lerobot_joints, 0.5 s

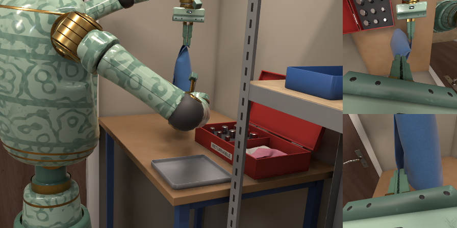R joints 58 33 -77 96 -35 32 -105, 445 57 172, 3 100 -5, 100 -3 0, 2. L joints 122 16 -96 75 -107 121 -92, 499 71 366, 0 1 -100, -94 34 0, 3. Torso joints 372. Base. Camera -117 -1176 449, 40 88 -25, 91 -40 5
{"right_j1.pos": 57.9, "right_j2.pos": 32.9, "right_j3.pos": -77.4, "right_j4.pos": 95.5, "right_j5.pos": -35.4, "right_j6.pos": 32.0, "right_j7.pos": -104.6, "right_grip.pos": 2, "left_j1.pos": 121.7, "left_j2.pos": 16.2, "left_j3.pos": -96.5, "left_j4.pos": 75.3, "left_j5.pos": -107.3, "left_j6.pos": 120.9, "left_j7.pos": -92.2, "left_grip.pos": 3, "t1.pos": 371.8, "forward.pos": 0.0, "left.pos": 0.0, "turn_left.pos": 0.0}

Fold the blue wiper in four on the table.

{"right_j1.pos": 62.5, "right_j2.pos": 36.0, "right_j3.pos": -81.5, "right_j4.pos": 98.5, "right_j5.pos": -36.9, "right_j6.pos": 29.8, "right_j7.pos": -99.2, "right_grip.pos": 0, "left_j1.pos": 120.5, "left_j2.pos": 17.6, "left_j3.pos": -94.9, "left_j4.pos": 78.2, "left_j5.pos": -108.6, "left_j6.pos": 121.1, "left_j7.pos": -73.3, "left_grip.pos": 5, "t1.pos": 371.9, "forward.pos": 0.0, "left.pos": 0.0, "turn_left.pos": 0.0}
